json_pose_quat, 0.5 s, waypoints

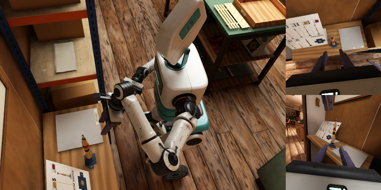R 342 6 140, 59 80 -10, 80 -60 0, 52. L 436 251 337, 37 4 -93, 10 -99 0, 52. Base. Camera 387 796 1311, -12 -58 -81, -99 14 5
{"right": {"position": [0.342, 0.006, 0.140], "rotation": [0.301, -0.662, -0.332, -0.601], "gripper": 0.052}, "left": {"position": [0.436, 0.251, 0.337], "rotation": [0.009, -0.981, -0.050, -0.189], "gripper": 0.052}, "base": [0.000, 0.000, 0.000]}

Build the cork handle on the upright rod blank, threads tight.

{"done": true}
